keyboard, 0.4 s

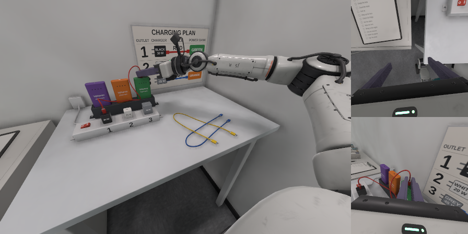R -151 127 530, -90 23 37, 38 -1 93, 11. L -413 155 43, 0 100 0, 85 0 53, 128. Base. Head -32 34. Camera 290, 0 56 83, 100 0 0

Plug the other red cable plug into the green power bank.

R> f9 k1 l1 x11
